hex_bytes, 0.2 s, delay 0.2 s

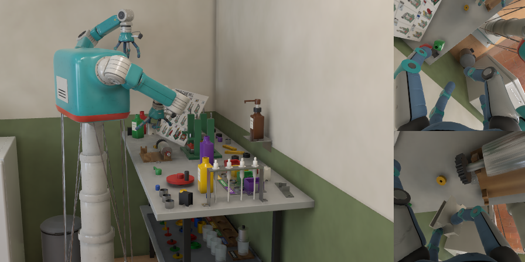R -221 530 2547, -20 94 27, -81 -1 -59, 126, tips 0 -98 106, -9 0 107, 0 101 103, -46 0 126. L -377 170 2749, 0 100 0, 36 0 -93, 26, tips 0 20 123, 65 0 123, 0 -20 123, -66 0 123. Base. Camera 646, 0 21 98, 100 0 0

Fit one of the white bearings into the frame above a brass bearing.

9306F05EF8348128A4000800800800800800800800800800800800800800800800800800800CB4800800800800800800800800800800800800800800800
